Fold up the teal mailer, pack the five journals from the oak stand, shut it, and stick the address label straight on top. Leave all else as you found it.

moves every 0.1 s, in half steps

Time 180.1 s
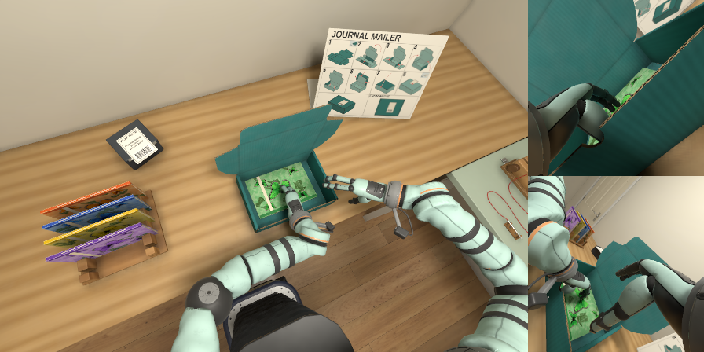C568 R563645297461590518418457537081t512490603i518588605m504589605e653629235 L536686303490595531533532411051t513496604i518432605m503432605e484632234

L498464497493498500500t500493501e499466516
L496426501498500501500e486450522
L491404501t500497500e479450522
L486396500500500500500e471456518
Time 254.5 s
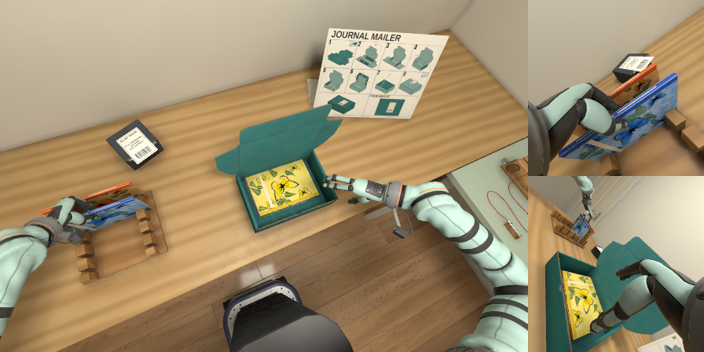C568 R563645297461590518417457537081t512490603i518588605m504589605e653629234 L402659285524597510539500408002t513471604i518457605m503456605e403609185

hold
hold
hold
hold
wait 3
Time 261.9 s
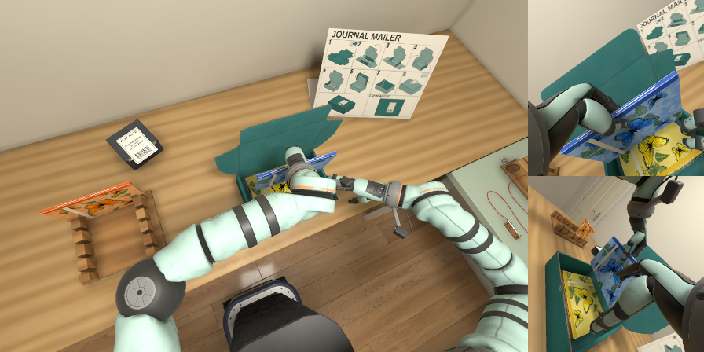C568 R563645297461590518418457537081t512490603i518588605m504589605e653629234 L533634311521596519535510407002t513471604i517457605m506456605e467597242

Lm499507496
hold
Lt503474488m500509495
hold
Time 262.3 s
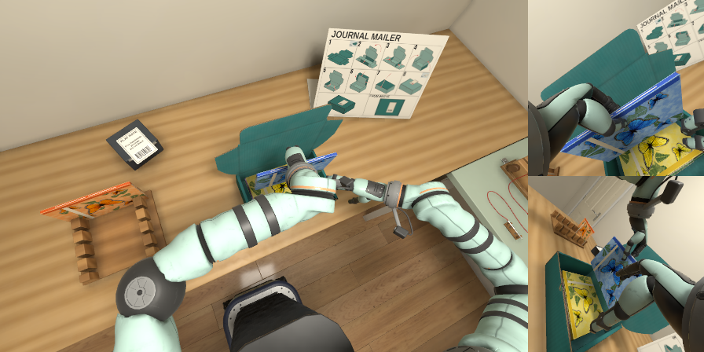C568 R563645297461590518418457537081t512490603i518588605m504589605e653629234 L533634311521596519535510407002t512471604i517457605m505455605e467597242

hold
hold
hold
hold
hold
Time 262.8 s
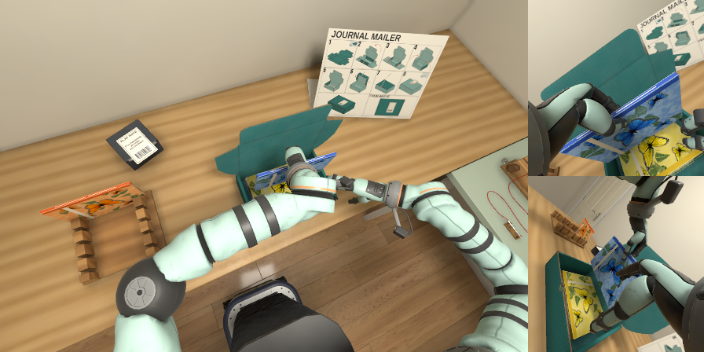C568 R563645297461590518418457537081t512490603i518588605m504589605e653629234 L533634311521596519535510407002t512471604i517457605m504455605e467597242

hold
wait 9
L496520508512500504500
L494544519523500508500
L492556520527500510500
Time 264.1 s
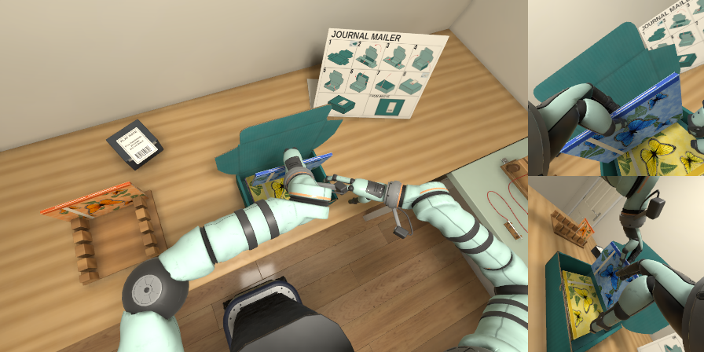C568 R563645297461590518418457537081t512490603i518588605m504589605e653629234 L532641315517594529534522409002t512471604i517457605m504455605e468600242

L493562515531500510500
L498562501533500511500
L504560485533500511500e514546495
L505554477533500511500e514546495
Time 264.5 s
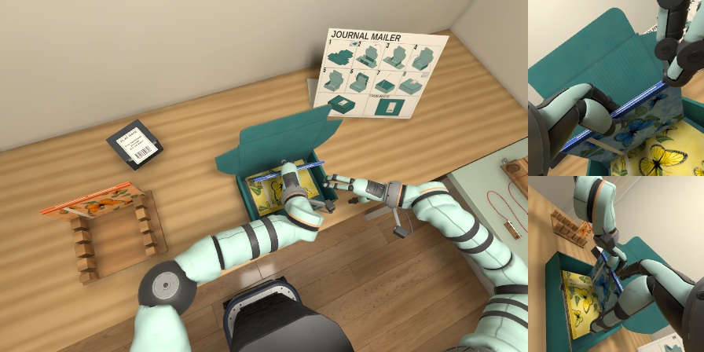C568 R563645297461590518418457537081t512490603i518588605m504589605e653629234 L532655315509586551531546417002t512471604i517457605m504455605e469611242

L507544473533500511500e517548493
L505530477526500509500
L504518482518500504500
L502510489510500503500
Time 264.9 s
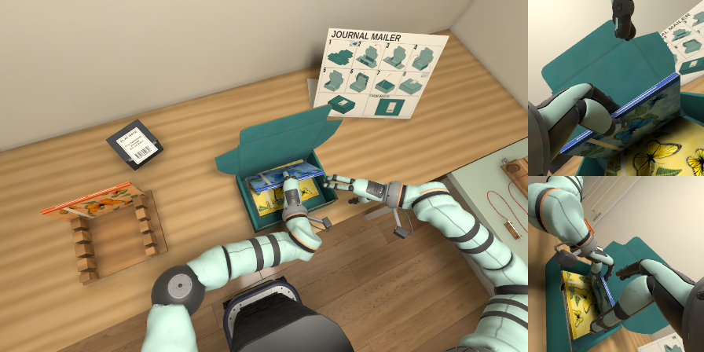C568 R563645297461590518418457537081t512490603i518588605m504589605e653629235 L533661312504576565528561426002t512471604i517457605m504455605e471619240

hold
hold
hold
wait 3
L501506492494496502500t503476490i499518490m500508496
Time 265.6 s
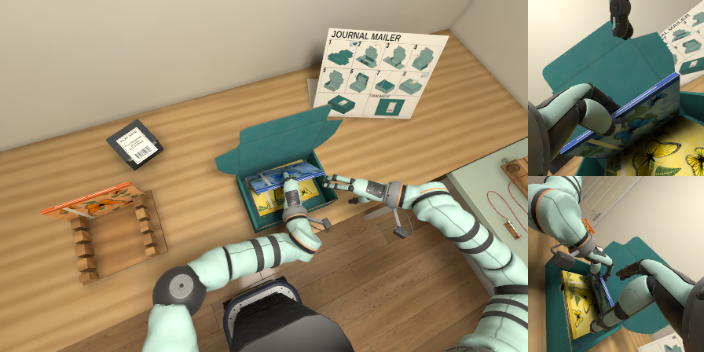C568 R563645297461590518418457537081t512490603i518588605m504589605e653629235 L533662311503576564528561426002t512471604i517457605m504456605e472620240

L503516483488492501500t501489496i500508496m500504498
L506520481487492502500t500499500i500499500m500499500
L506522481485492503500t500500499
L506522484487492502500t500500499i500497500m500498500e520508498
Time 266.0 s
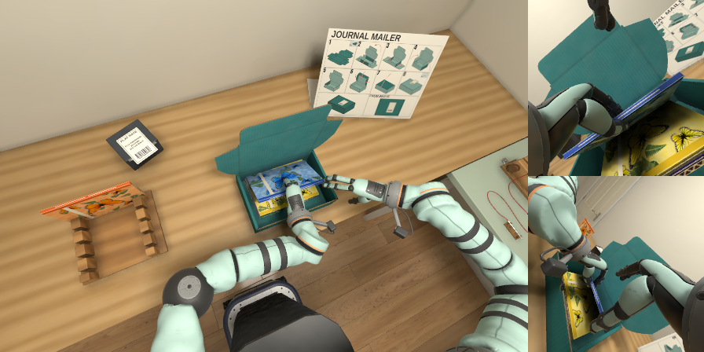C568 R563645297461590518418457537081t512490603i518588605m504589605e653629235 L535667307498583556532554422008t511475604i517455605m503454605e475623239

L502522486487492502500t501500499i500497500m500498500
L504524488487494502500t501501500i500496500m500497500
L503524490485494503500t502505500i500486500m501490499
L501522492484492502500t502511500i499483499m501486499
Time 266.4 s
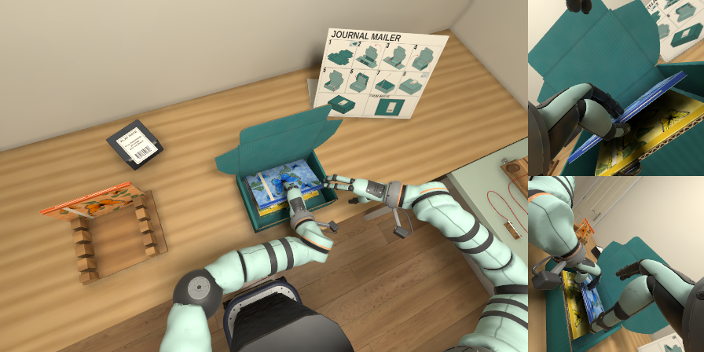C568 R563645297461590518418457537081t512490603i518588605m504589605e653629235 L536673305493588547535546418021t512480604i517447605m504446605e479626238

L500522493486492500500t502516499i500479499m501481498
L499522496487494502500t501516499i500488500m500487500
L500520497487494502500t500512499i501495501m499494501
L500518497487494502500m499500501
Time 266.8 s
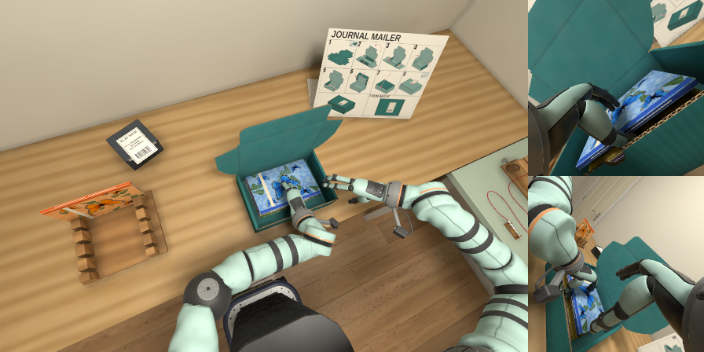C568 R563645297461590518418457537081t512490603i518588605m504589605e653629235 L536679305490592537539538416054t513498603i518432605m504431605e483628237

L499514496487494502500t500501500
L500506493487494502500t500495501
L501492492487496502500t499491501e514486502
L497460495491502501500e495464513
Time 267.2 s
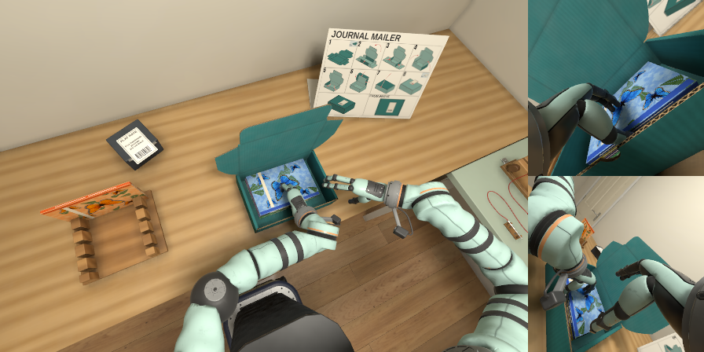C568 R563645297461590518418457537081t512490603i518588605m504589605e653629235 L536679303488595527541530414048t513493604i518432605m503432605e487627237

L493428500497506500500t500494500e476456517
L486412500499510498500t500497500e460456519
L474406499499510498500e448456517
L449418494498508497500
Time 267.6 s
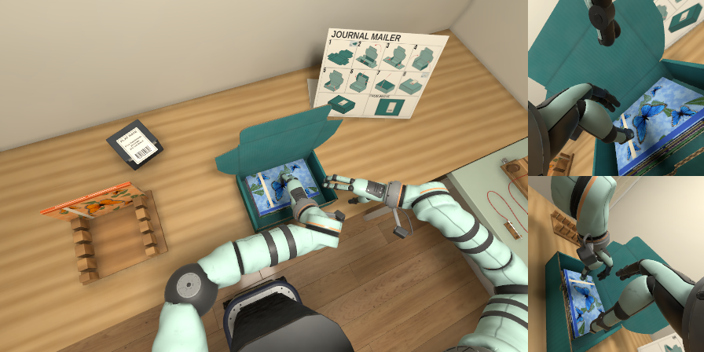C568 R563645297461590518418457537081t512490603i518588605m504589605e653629235 L532661304491596527535528411044t513489604i518432605m503432605e477617241

L426438486497504495500
L410454481497502492500
L403462478496500491500e397484483
L402466476494498492500e401482475
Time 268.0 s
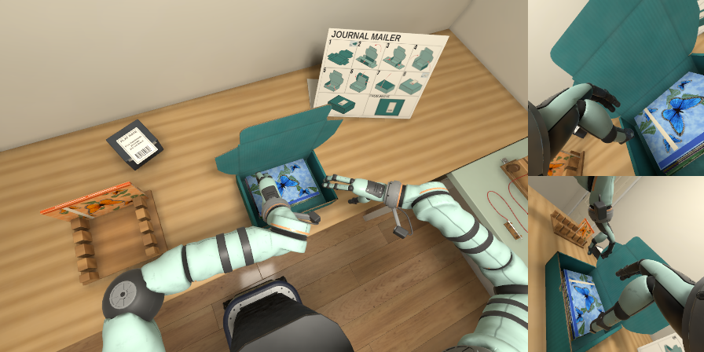C568 R563645297461590518418457537081t512490603i518588605m504589605e653629235 L512651299497597525535524410044t513489604i518432605m503432605e455613238

L402468476494498492500e405484467
L402470476494500492500e408484460
L401472477494500492500e412484455
L400472480494498492500
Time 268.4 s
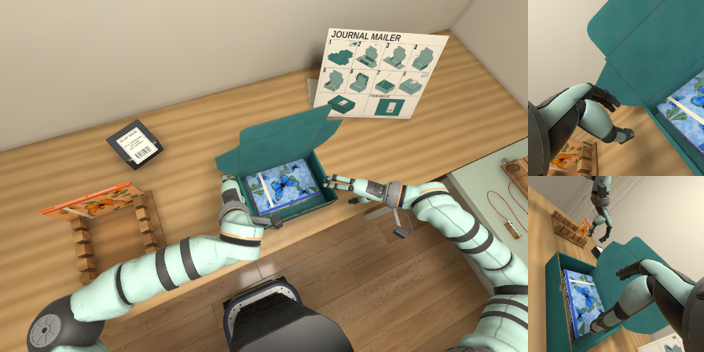C568 R563645297461590518418457537081t512490603i518588605m504589605e653629234 L491645294504598521537518409044t513489604i518432605m503432605e434609229

L398476484494498492500
L397480487495500493500
L397484490495500493500
L396488495495500493500
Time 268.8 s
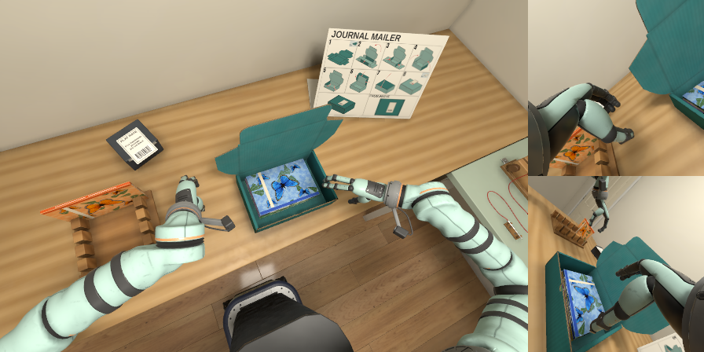C568 R563645297461590518418457537081t512490603i518588605m504589605e653629234 L469641292509598518538513408044t513489604i518432605m503432605e418607215

L397492500495500493500
L398496501497498492500
L398496501498498494500
L396496503497500495500
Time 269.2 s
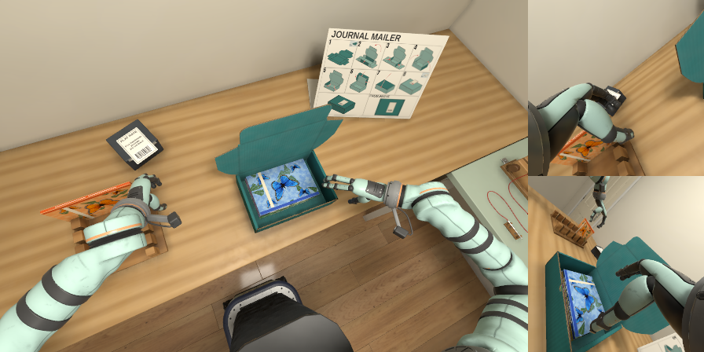C568 R563645297461590518418457537081t512490603i518588605m504589605e653629234 L446641292514598515539509408044t513489604i518432605m503432605e409606202

L396496503497500495500
L399496503498500494500
L399496503498500494500
L398498501498498494500
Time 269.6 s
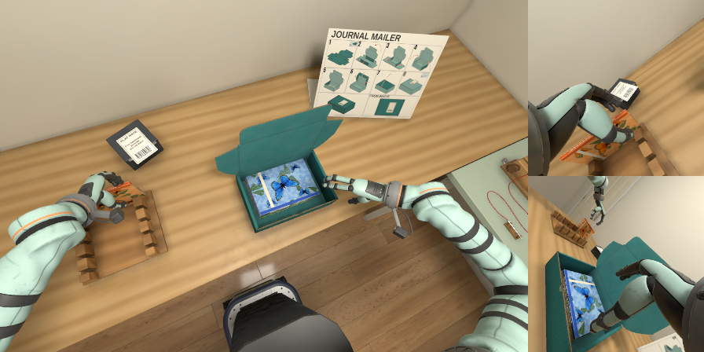C568 R563645297461590518418457537081t512490603i518588605m504589605e653629234 L423640293519597513539504408044t513489604i518432605m503432605e406605194

L399496503497498495500
L399498503497500495500
L404502502498500494500
L430518501
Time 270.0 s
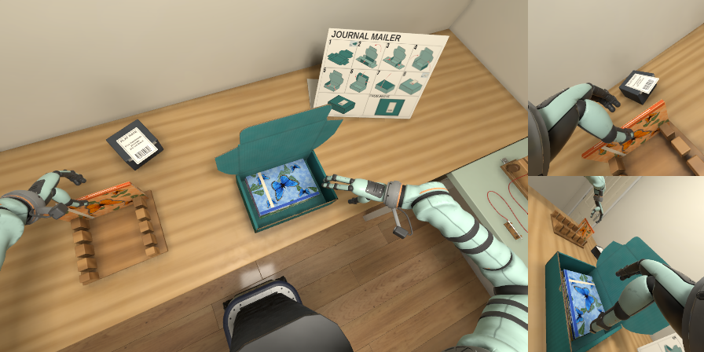C568 R563645297461590518417457537081t512490603i518588605m504589605e653629234 L402641294524596511539500408044t513489604i518432605m503432605e405605194

L460532499500500500500
L484522499
L496506498
hold
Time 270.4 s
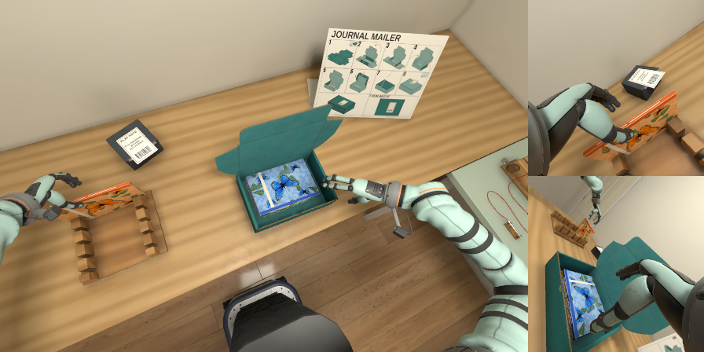C568 R563645297461590518417457537081t512490603i518588605m504589605e653629234 L398646294524596510539500408044t513489604i518432605m503432605e406608194

hold
hold
hold
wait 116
L502508499t500495500i500505500m500505500
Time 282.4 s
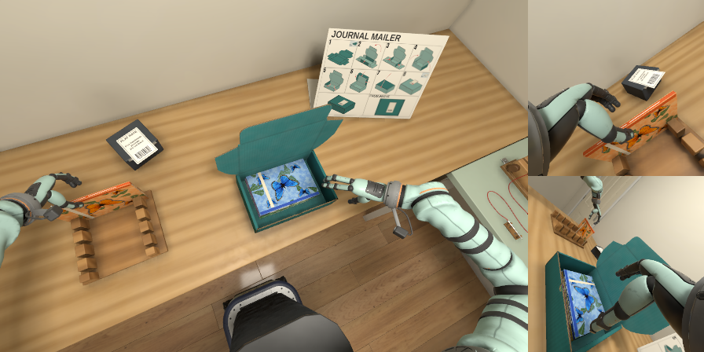C568 R563645297461590518417457537081t512490603i518588605m504589605e653629234 L398646294524597511539500408044t513489604i518432605m503432605e406608194

L502518499
L502522499i500505500
L502522499t500496500i500505500m500504500
L500522497t500496500i500506500m500504500
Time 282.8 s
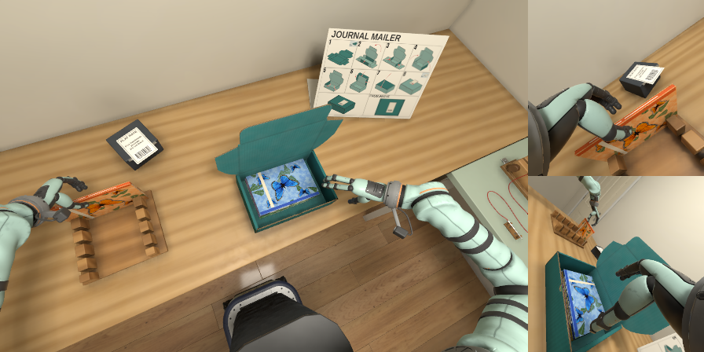C568 R563645297461590518417457537081t512490603i518588605m504589605e653629234 L398652294524597510539500408032t513483604i518439605m503438605e406610195

L500522497t500496500i500506500m500504500
L500522497t500496500i500506500m500504500e503506505
L500522497t500496500i500506500m500504500
L500518497t500496500i500506500m500504500
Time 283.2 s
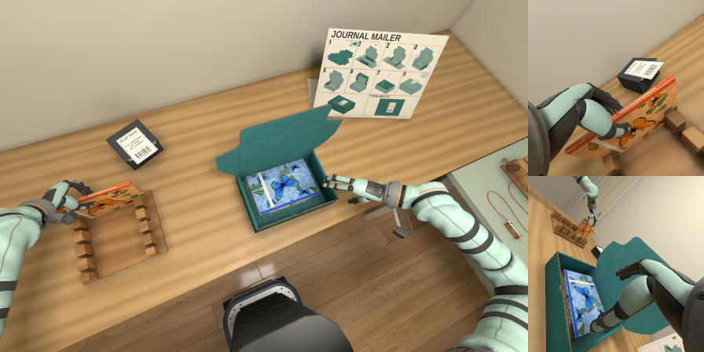C568 R563645297461590518417457537081t512490603i518588605m504589605e653629234 L398657294524597510539500408022t513479604i518446606m503443605e407612195

L502514499t500496500i500506500m500504500
L502504499t500496500i500506500m500504500
Lt500496500i500506500m500504500
Lt500495500i500506500m500504500
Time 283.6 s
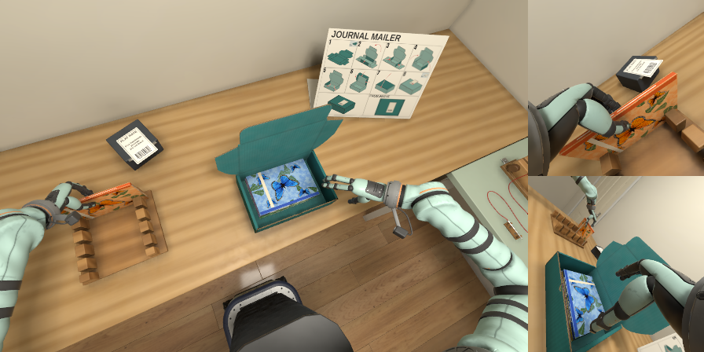C568 R563645297461590518417457537081t512490603i518588605m504589605e653629234 L398659294524597510539500408011t513475605i518453606m503448605e407613195

Lt500495500i500506499m500504500
Lt500495500i500502499m500505500
Lt499500500m500505500
Lm500505500
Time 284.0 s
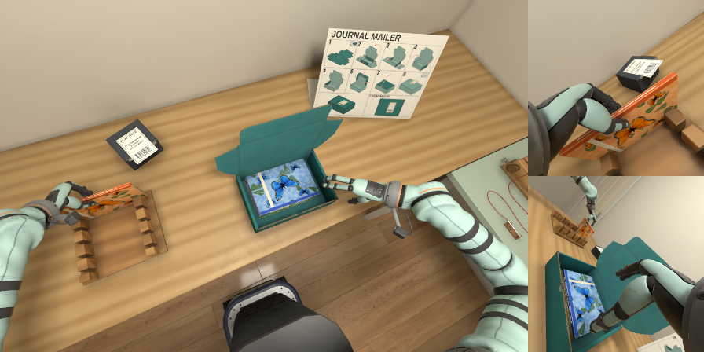C568 R563645297461590518417457537081t512490603i518588605m504589605e653629234 L398659294524597510539500408006t513472605i518454606m503453605e407613195

Lm500505500
Lt500493498i499504498m500501499
Lt502481494i499511496m500503498
Lt503472487i498517492m501507495
Lt504470486i498519491m501509495
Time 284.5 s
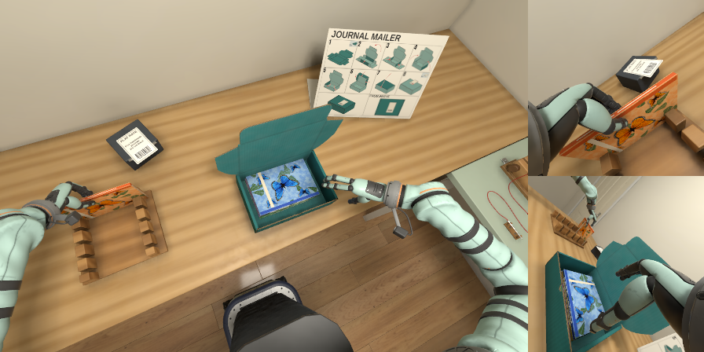C568 R563645297461590518417457537081t512490603i518588605m504589605e653629234 L398659294524597510539500408002t513470604i519455605m504454605e407613195

hold
Lt503472486i497519490
Lm500509495
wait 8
L500478497
L500454497
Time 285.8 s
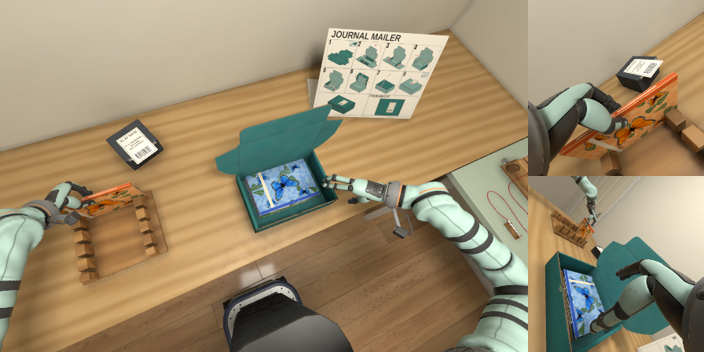C568 R563645297461590518417457537081t512490603i518588605m504589605e653629234 L398657294524597511539500408002t513470604i518455605m505454605e407612195

L503426498
L507406495
L529408496
L554426496
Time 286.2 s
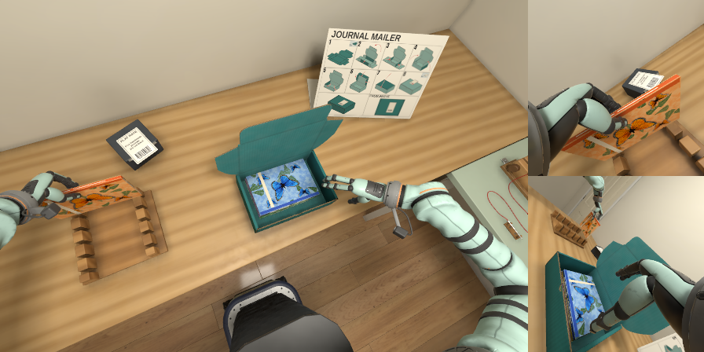C568 R563645297461590518417457537081t512490603i518588605m504589605e653629234 L401640294524597511539501408002t513469604i518455605m505454605e406604194

L577456494
L593482493502502499500t505473486m499510494
L600494493502502499500
L603494493
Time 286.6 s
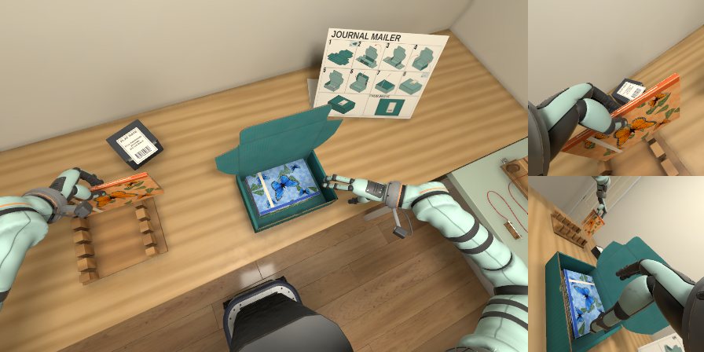C568 R563645297461590518417457537081t512490603i518588605m504589605e653629234 L421634293524597511539502408002t513469604i518455605m504454605e405601194

L603494493503502500500
L600494493
L600496493
L602496491
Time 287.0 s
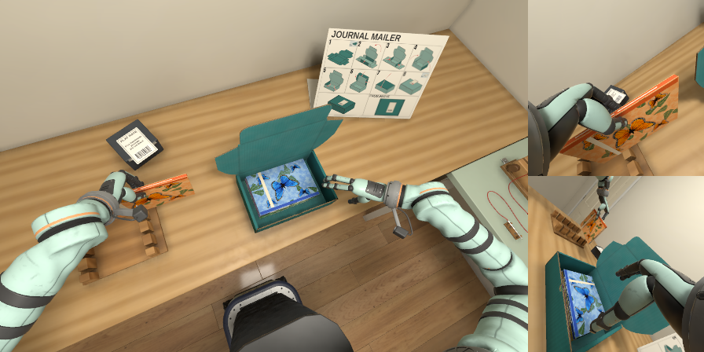C568 R563645297461590518417457537081t512490603i518588605m504589605e653629234 L443634293523596513538503408002t513470604i518455605m503454604e408601199

L600494493503502500500
L599494494
L600494495
L600494500
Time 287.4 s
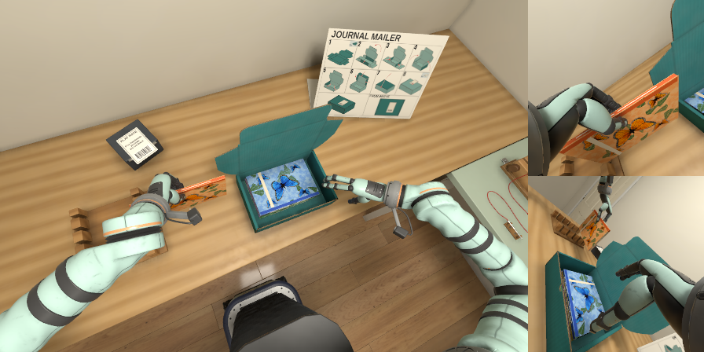C568 R563645297461590518417457537081t512490603i518588605m504589605e653629234 L466634292523596514538504407002t513469604i518455605m503454604e413601209

L599496505503502500500
L600496510
L598496516
L597496522503502500500
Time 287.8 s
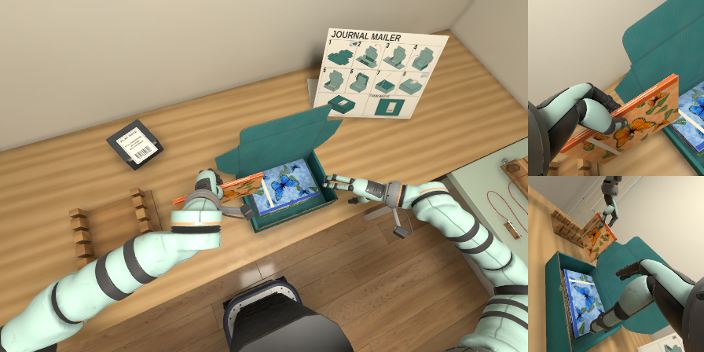C568 R563645297461590518417457537081t512490603i518588605m504589605e653629234 L488634295522596514537505407002t513469604i518455605m503454604e426601224

L596496525
L593496527503500500500
L591496528504500499500
L592498530504502499500
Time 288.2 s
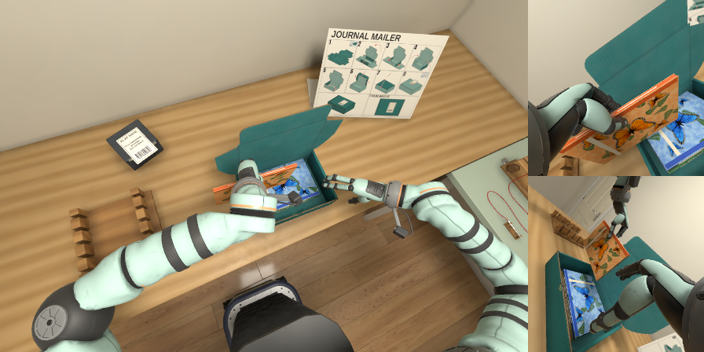C568 R563645297461590518417457537081t512490603i518588605m504589605e653629234 L510634302522596516536507407002t513470604i518455605m503455604e444600236

L592498530506502501500e590494534
L590498529
L576496524t504473487m501509496
L557496518503502500500
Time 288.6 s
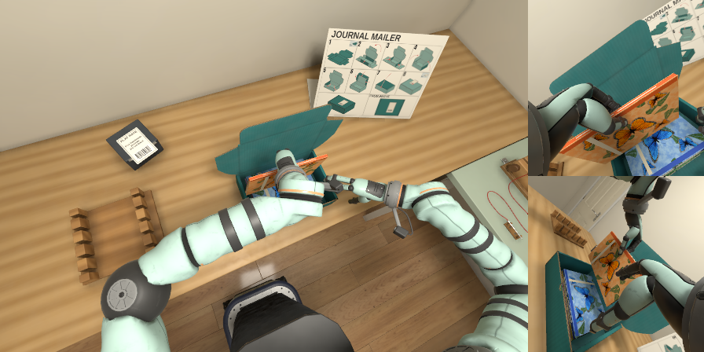C568 R563645297461590518418457537081t512490603i518588605m504589605e653629234 L529634310521596517536509407002t513469604i518455605m503454605e463599242

L529496509
hold
hold
L496496498502500499500
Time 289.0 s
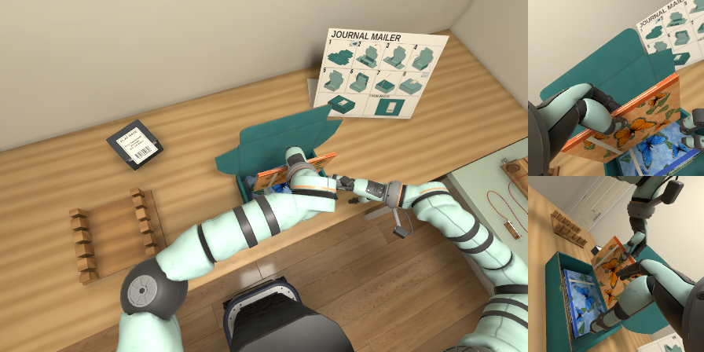C568 R563645297461590518417457537081t512490603i518588605m504589605e653629235 L533634311521596518535510407002t513469604i518455605m504454605e467599242

hold
hold
hold
hold
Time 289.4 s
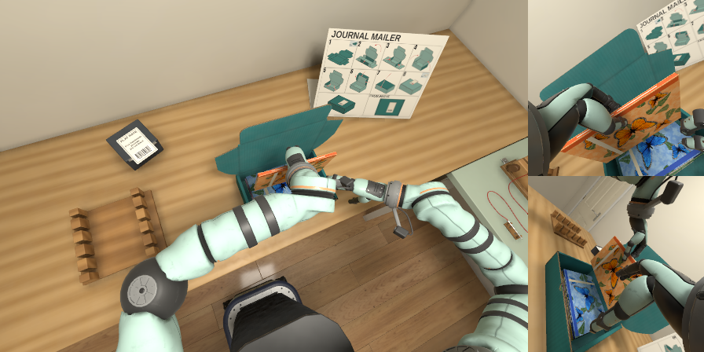C568 R563645297461590518418457537081t512490603i518588605m504589605e653629234 L533634311521596518535510407002t513469604i518455605m504454605e467599242

hold
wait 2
Lm500510494
hold
hold
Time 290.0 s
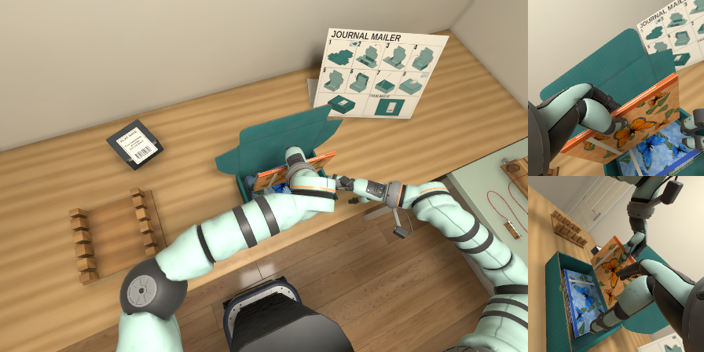C568 R563645297461590518418457537081t512490603i518588605m504589605e653629234 L533634311521596518535510407002t513470604i518455605m504455605e467599242

hold
hold
hold
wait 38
L496514508512498504500
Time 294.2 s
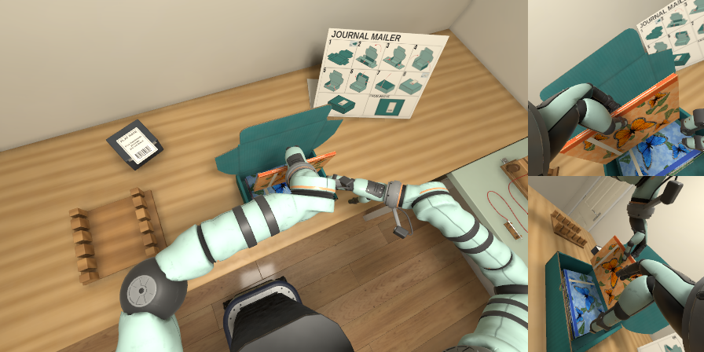C568 R563645297461590518418457537081t512490603i518588605m504589605e653629234 L533635312521596520535512407002t513470604i518455605m504455605e467599242

L491534519523498508500
L492546520527500510500
L493552515531500512500
L498558501533500511500
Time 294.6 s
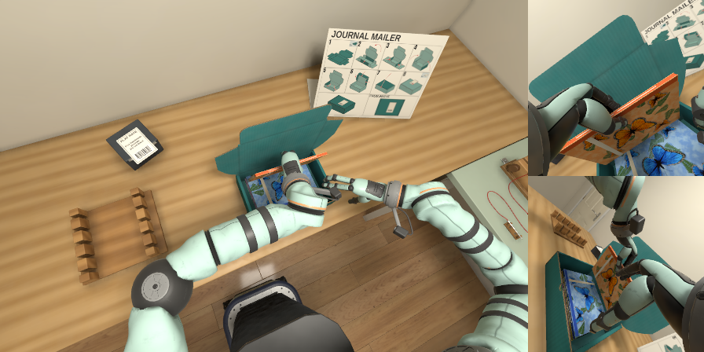C568 R563645297461590518418457537081t512490603i518588605m504589605e653629234 L531646317512591540533534412002t513470604i518455605m504455605e468606242

L504560485533500511500e508546494
L505554477533500511500e511544492
L507544473531500510500e513546491
L507530475526500509500t504474488i498520490e514536492
